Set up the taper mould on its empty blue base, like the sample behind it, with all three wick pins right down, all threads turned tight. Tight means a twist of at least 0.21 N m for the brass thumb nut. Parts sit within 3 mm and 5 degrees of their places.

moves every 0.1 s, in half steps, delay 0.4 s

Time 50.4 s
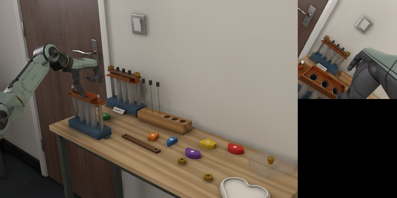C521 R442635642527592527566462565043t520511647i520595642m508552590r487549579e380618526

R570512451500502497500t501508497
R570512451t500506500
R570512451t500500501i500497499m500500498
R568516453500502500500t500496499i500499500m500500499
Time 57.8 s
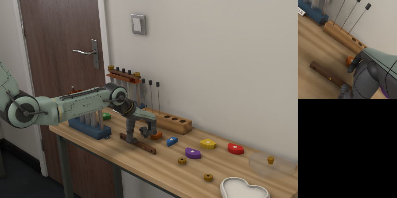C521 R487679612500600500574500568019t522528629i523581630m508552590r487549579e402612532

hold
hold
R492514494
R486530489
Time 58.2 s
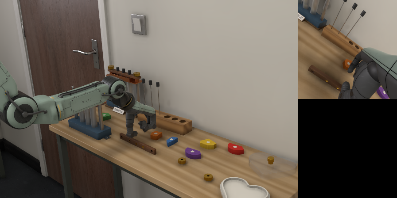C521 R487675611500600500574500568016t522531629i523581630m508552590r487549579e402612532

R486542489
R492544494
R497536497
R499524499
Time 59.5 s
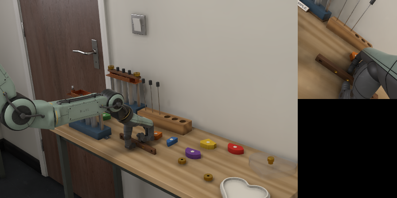C521 R484687609500600500574500568015t522532629i523580630m508552590r487549579e401613531

Rt500502500i501495500
Rt500498500i500495500
hold
Ri500495501
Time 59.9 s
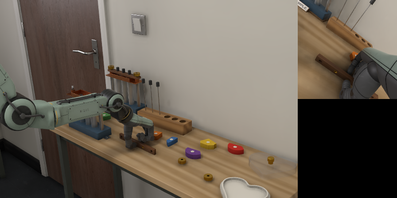C521 R484687609500600500574500568007t522537629i524574630m508552590r487549579e401613531

Ri500495500
hold
Rt500501500i500499500
Rt501505498i501497498m500500498r500500499
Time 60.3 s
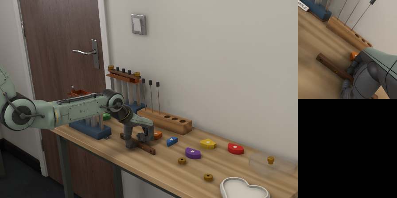C521 R484687609500600500574500568006t522535629i524569630m508552590r487549579e401613531

Rt501509497i501493496m500499496r500500496
Rt501512495i502490494
Rm500500496r500500496
Rt501511496i502490495m500500496r500500497
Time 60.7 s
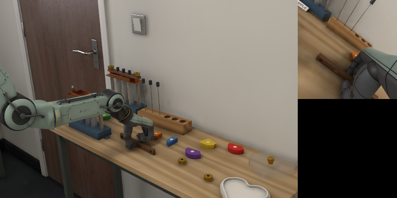C521 R484687609500600500574500568004t522536629i525565630m508552590r487549579e401613531

Rm500500496r500500497
Rm500500496r500500497
Rm500500496r500501497
hold
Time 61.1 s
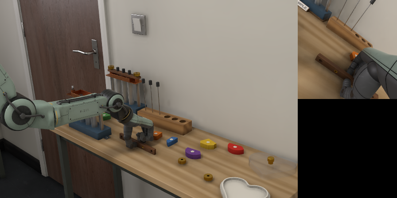C521 R484687609500600500574500568000t522539628i525563630m508552585r487549575e401613531

Rm500501497r500501497
hold
R500502500
Rm500501498r500501498
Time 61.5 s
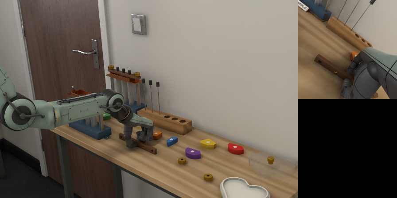C521 R484687609500600500574500568000t523539628i526563630m508552580r487549571e401613531

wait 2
Rt501505498i501495497
Rt500501500i500499500m500499501r500499501
Rt500499500i500501500
hold
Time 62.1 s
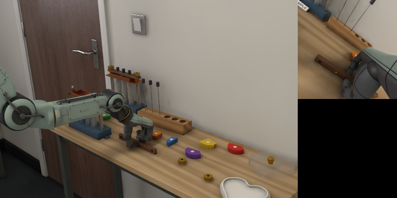C521 R484687609500600500574500568000t523539628i526563630m508553576r487551567e401613531

Rt500499500i500502500
Rt500498500
Rt500495500i499506500m500500501r500500501
Rt500492500i498515500m500500506r500499505
Rt500491500i497520500m500500507r500499507
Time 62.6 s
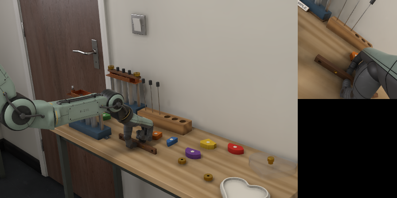C521 R484687609500600500574500568001t522538628i526564630m508552577r487550568e401613531

Rt500495500i497519499m500499508r500499507
Rt500499500i497513499m500500507r500500506
Rt500502500i498507500r500500504
Rt500503500i500497501m500501503r500500503
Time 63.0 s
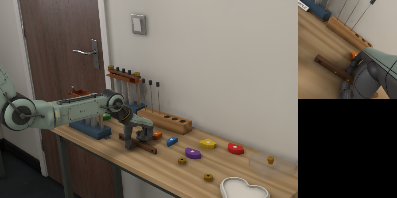C521 R484687609500600500574500568016t522530628i524577630m508552582r487549573e401613531

Ri500498501
Rt500502500i500496501
Ri500496501
hold
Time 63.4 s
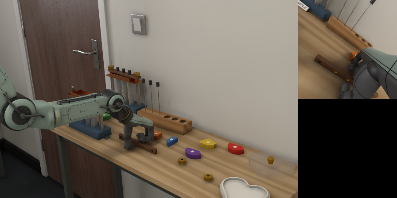C521 R484687609500600500574500568022t522529628i522589629m508552588r487549579e401613531

Ri501496500
Rt500502499i500497499m500500499r500500499
Rt500506498i501493498m500500496r500500496
Rt501509497i502490497
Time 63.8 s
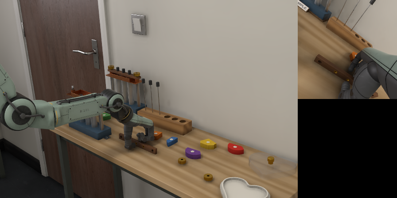C521 R484687609500600500574500568017t522531628i523584630m508553589r487549579e401613531

Ri501492498m500500496r500500496
R501492501t500495502i499504502m500500504r500500504
R501480501
R500468500m500500503r500500504
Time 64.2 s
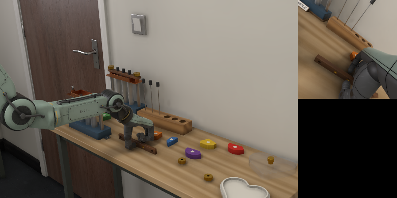C521 R484687609500600500574500568009t523537627i524577628m508553586r487549576e401613531

R499458501m499500501
R500458500
R500466500m500500501
R500480500
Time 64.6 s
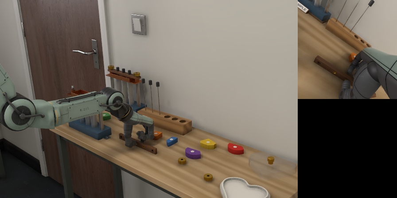C521 R484683609500600500574500568015t523532628i523580630m508552589r487549580e400613531

hold
hold
hold
hold
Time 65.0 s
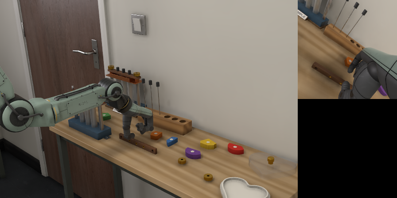C521 R484676609500600500574500568015t523532629i523581630m508552589r487549580e399613530

R500514497503494500500
R497530494503488500500
R497540494500490500500
R497540497
R499532499500498500500
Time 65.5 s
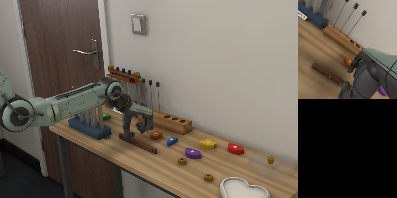C521 R484677609500600500572500569016t523532629i523581630m508552590r487549580e399613530

R500522500
R500510500
hold
hold
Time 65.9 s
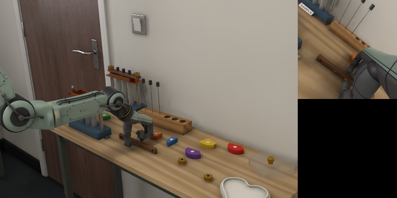C521 R483685609500600500569500573016t523532629i523581630m508552590r487549580e400613530

R500502500t500502500i500498500
Rt500505500i501495500
hold
Ri501495500
Ri500495500
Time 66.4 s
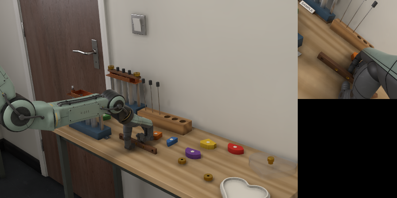C521 R483687609500600500569500573016t523532629i523581630m508552589r487549580e400613530

Rt499501500i500495500
Rt499502500i500495500
Rt500503500i501495500
Rt500503500i500495500
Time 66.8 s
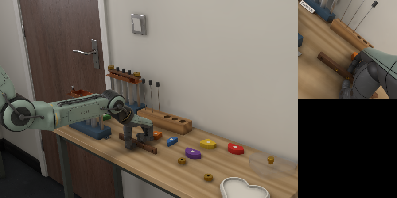C521 R483687609500600500569500573008t523537629i524575630m508552589r487549580e400613530

Rt500504500i500498500
Rt500504500i500501500
Rt500504500
Rt500501499i500498499
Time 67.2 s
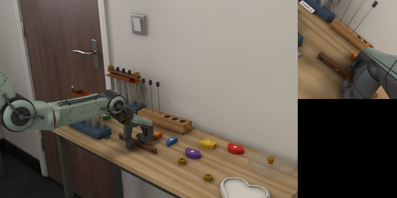C521 R483687609500600500569500573003t522539629i524569631m508552589r487549580e400613530

Rt501504497i501493497m500500498r500500498
Rt501508495i502489495m500500496r500500496
Rt501510495i502490495
Rt501511495i502490495m500500496r500500496
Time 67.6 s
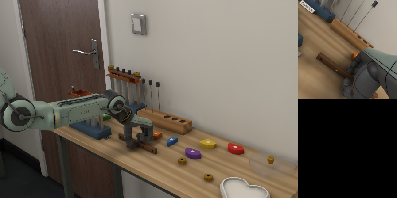C521 R483687608500600500569500573000t522542629i524569631m508552589r487549580e400613530

Rm500500496r500500497
Rm500500496r500500497
Rm500500496r500501497
hold
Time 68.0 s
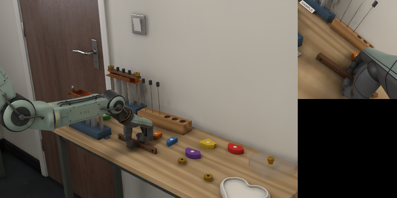C521 R483687609500600500569500573000t522542628i525567630m508553586r487549576e400613530

Rt501508496i501492496m500500498r500500498
Rt500503499i500497499m500500501r500499501
Rt500499500i500501500m500500502
hold
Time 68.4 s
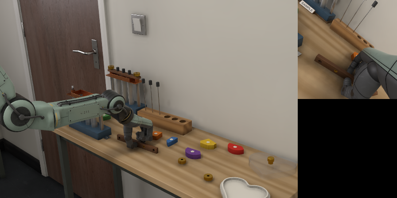C521 R483687609500600500569500573000t522543628i525567630m508553581r487549572e400613530

Rt500498500i500501500r500500501
Ri500501500
Rt501497500i500503500
Rt501493501i499510500m500500502r500500502
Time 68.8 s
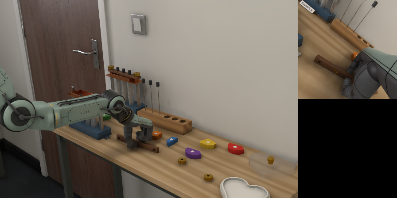C521 R483687609500600500569500573000t522542628i525568631m508552581r487548572e400613530

Rt500491501i498512500m500500505r500500504
Rt500492501m500500506r500500505
Rt500497500i499507500m500500505r500500504
Rr500500503
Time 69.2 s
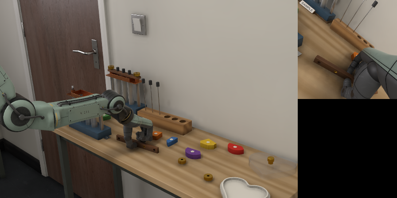C521 R483687609500600500569500573002t522539628i525570631m508553582r487549573e400613530

R501498501m500500502
R506494506
R510490510i500499500
R510492510
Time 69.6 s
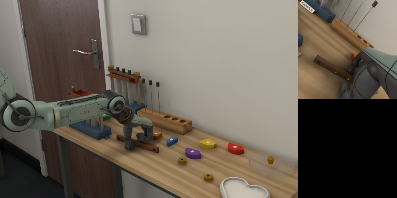C521 R483687609500600500569500573016t522531629i523581630m508552588r487548578e400613530

R508494509i500498500
R508494509
R508494509
R507492507
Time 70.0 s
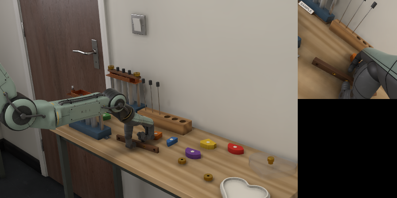C521 R485685610500600500569500573016t522532629i523582630m508552589r487548579e402612531

R504488504500502500500
R500476500
R496466499500504500500
R496468499
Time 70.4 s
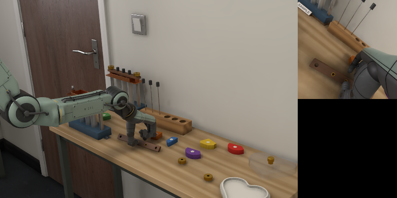C521 R487684612500600500569500573016t522532629i523581630m508552589r487548579e404611533

R497476497500502500500
R499486499
hold
R500500500
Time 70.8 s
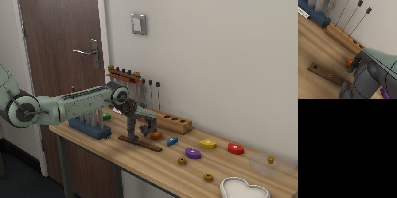C521 R487678612500600501570500571016t522532629i523581630m508552589r487548579e403612532

hold
hold
hold
R499512499497490500500
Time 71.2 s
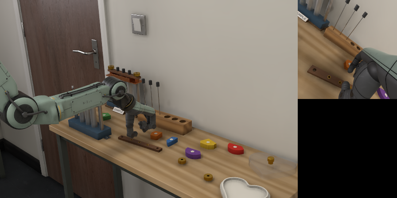C521 R486676612500600500571500571016t522532629i523581630m508552589r487548579e402612532

R499526499497482500500
R499538499500484500500
R499544499500490500500
R499536499500494500500
R500524500
R500512500
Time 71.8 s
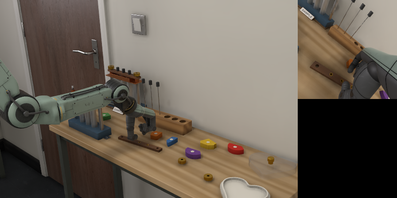C521 R486681612500600499563501577016t522532629i523581630m508552589r487548579e404611532

hold
hold
R500502500
Rt500501500i500499501
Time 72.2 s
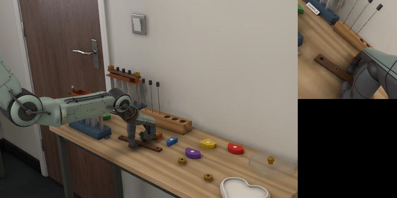C521 R486687611500600499561501579015t522532629i523581630m508552589r487548579e405611533

Rt500504500i500496501
hold
Rt500504499i501495500
Ri501495500
Rt500502500i501495500
Rt500497500i499500500
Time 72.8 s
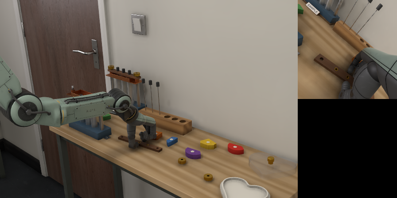C521 R486687611500600499561500579013t522534629i523579631m508552589r487548579e405611533

Rt500502499i500497499m500500499r500500499
Rt501507497i501494497m500499496r500500496
R500502500t501510496i502491496
Rm500500496r500500496
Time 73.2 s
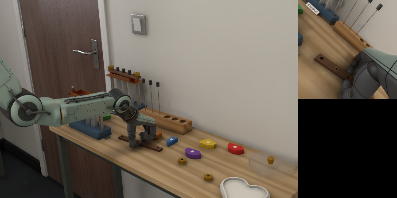C521 R486687611500600499561500579008t522536629i524574631m508552589r487548579e405611533

Rt501509497i502489496m500500496r500500497
Rm500500496r500500497
Rm500500496r500500497
Rt501510496m500500496r500501497
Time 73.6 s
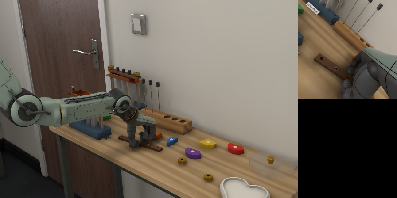C521 R486687611500600499561500579006t522537628i524573630m508552586r487548576e405611533

R500500500
R500486500m500500497r500501497
R499466501
R497442508m500501498r500501498
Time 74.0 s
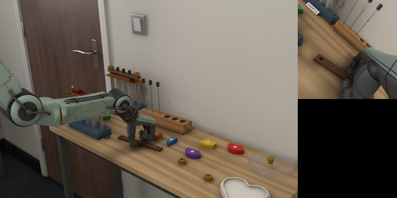C521 R486687611500600499561500579006t522537628i524573630m508552581r487549572e405611533

R494426514501500499500
R486422522510502493500m500502498r500502499
R478424532517504486500
R476422541521506482500
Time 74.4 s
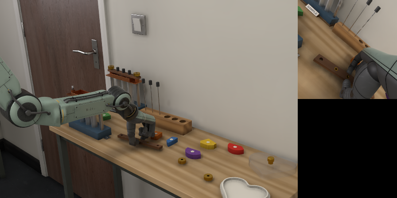C521 R486682612500600499562500579006t522537628i524573631m508552578r487550569e404611532

R473418546523506480500
R463422548523504483500
R456428546521504485500
R442438546511506492500
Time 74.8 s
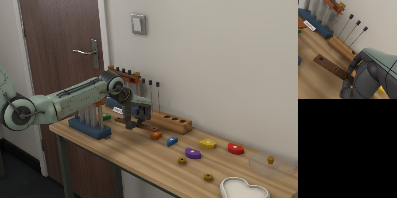C521 R483664618508599508563488577007t522537628i524573631m508554576r487552568e397614530

R427446546501506499500
R420456545497504503500
R415466542494504506500
R413472540489504511500
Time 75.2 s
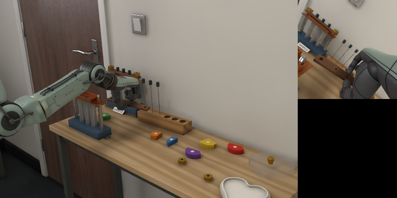C521 R474647629521595523563469571007t522537628i524573631m508554575r487552568e390616528

R412474542483504520500
R416478543480506522500
R422484540479504521500
R436502532483502517500
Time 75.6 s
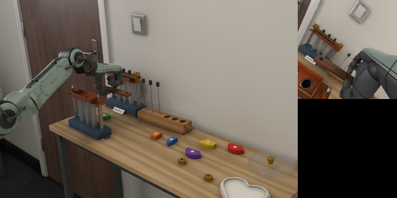C521 R456638638520596519567473569007t522537628i524573631m508554575r487552568e386615533

R453520524489502514500
R476530513
R493528504
R500520497
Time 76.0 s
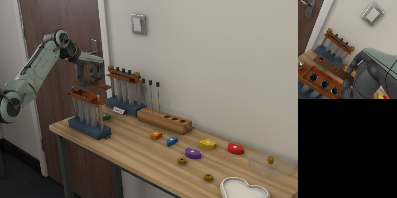C521 R437634647506600505572493569007t522537628i524573631m508554575r487552568e386611546

R501506499500500500500
hold
hold
hold
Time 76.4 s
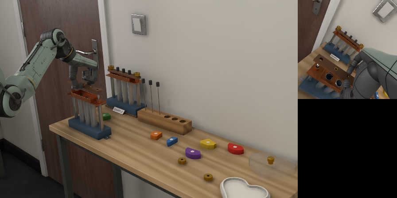C521 R432640649501600501573499568007t522537628i524573631m508554575r487552568e386611547

hold
hold
R501498499
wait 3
R499502499504498499500
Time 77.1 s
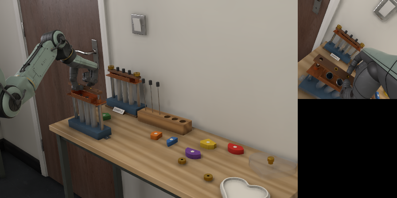C521 R432640649501600501573499568007t522537628i524573631m508554575r487552568e386611547

R499506499509498497500
R499510499
R500512500501500499500
R500512500
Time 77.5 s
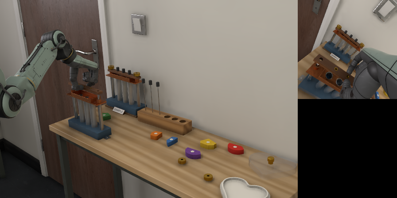C521 R432641649502600502572497569007t522537628i524573631m508554575r487552568e386611546

R500512500
hold
Rt502509497i502489494
hold
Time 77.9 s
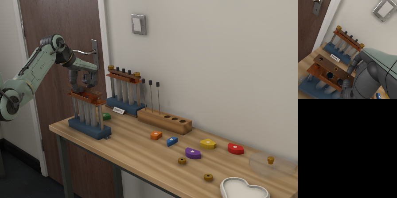C521 R432643649503600505572495569007t522537628i524573631m508554575r487552568e385612544

hold
R500506500
R500512500501498499500
R500512500
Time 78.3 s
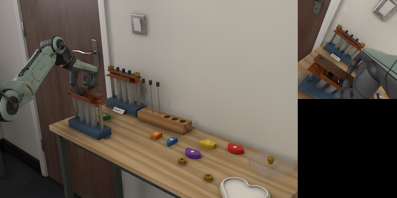C521 R432644649503600505572495569007t523537629i525573631m508554575r487552568e385612544

R500510500t501507497i501492495
Rt500502499i500497499
R500502500t500499500i500501500
hold
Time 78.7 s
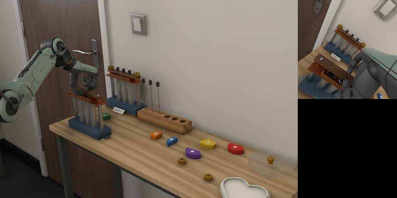C521 R432646649503600505572494570007t523537629i525573631m508554575r487552568e385613543

Rt500499500i500501500
Rt500498500i500501500
Rt500496500i500503499
Rt500492500i499508499m500499504r500499503
